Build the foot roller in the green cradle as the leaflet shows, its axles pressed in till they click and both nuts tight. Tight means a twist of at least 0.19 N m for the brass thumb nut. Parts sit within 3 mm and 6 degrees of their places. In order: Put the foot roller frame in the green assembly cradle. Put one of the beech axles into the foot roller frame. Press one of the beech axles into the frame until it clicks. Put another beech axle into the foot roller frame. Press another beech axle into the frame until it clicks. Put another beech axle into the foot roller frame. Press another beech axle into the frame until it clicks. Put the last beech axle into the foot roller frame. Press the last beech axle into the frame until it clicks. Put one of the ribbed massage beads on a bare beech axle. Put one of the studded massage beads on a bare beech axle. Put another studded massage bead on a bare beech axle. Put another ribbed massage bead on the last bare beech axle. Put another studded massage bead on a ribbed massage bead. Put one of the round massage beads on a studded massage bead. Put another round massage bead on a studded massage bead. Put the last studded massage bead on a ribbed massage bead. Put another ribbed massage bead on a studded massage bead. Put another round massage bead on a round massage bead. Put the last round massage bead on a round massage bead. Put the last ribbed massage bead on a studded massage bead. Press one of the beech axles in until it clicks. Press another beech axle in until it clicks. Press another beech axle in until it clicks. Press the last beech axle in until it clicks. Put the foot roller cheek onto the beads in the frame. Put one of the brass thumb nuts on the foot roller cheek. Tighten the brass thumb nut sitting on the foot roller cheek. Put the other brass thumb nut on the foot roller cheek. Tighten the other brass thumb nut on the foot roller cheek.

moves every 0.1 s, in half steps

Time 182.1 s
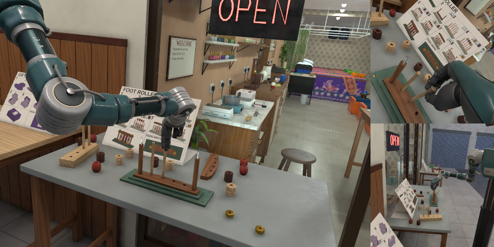C517 R491589473495600509490491599002t515537624i524554625m506553625r490541560l479540555e438538393

R497510501
R497510501
R497506501
hold
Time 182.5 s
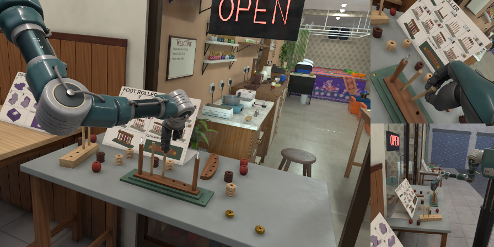C517 R491591473495600509490491599002t515537624i524554625m506553625r490541560l479540555e438539393

R497500501
hold
Rt500503499i500498499m500500501
Rt500501500i500499500m500500501
Rt500499500i500501500m500501500
Rt500498500i500501500m500501499
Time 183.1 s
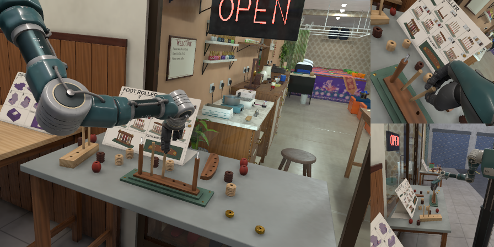C517 R491591473495600509490491599003t515536624i524555626m506554626r490541560l479540555e438539393

Rt500498500i500502500m500502499
Rt500497500i500503500m500503500
Rt500494500i500507500m500508500r500500501l500500501
Ri500508500m500509500r500500502l500500502
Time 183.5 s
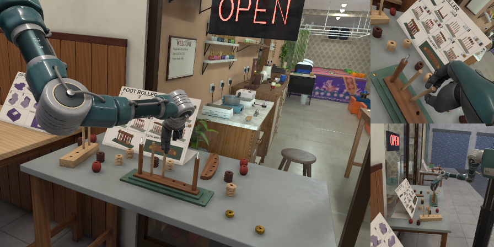C517 R491591473495600509490491599010t515533624i524559625m506558625r490541561l479540555e438539393

Rl500500503
Rr500500502l500500502
R497496501r500500502l500500502
R497478501r500500502
